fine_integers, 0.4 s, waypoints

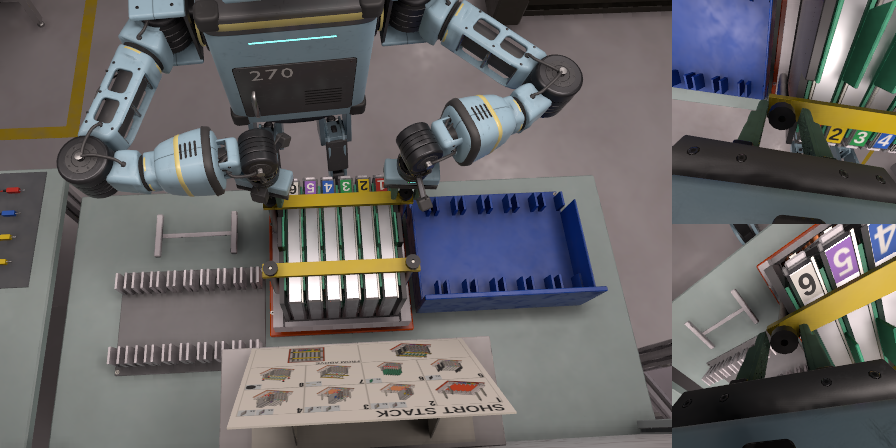R 318 -87 1027, 0 0 -100, 36 93 0, 39. L 340 215 1030, 0 0 -100, -14 -99 0, 39. Base. Camera 821 -8 2119, -36 5 -93, 12 99 1
31812,-8729,102650,5670,30878,9,3869,34036,21453,102959,-31328,2216,3,3912,0,0,0

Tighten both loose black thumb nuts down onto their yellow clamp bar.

31810,-8717,102677,-8090,30343,14,3812,34012,21478,102966,-29229,-11464,9,3912,18,-27,0
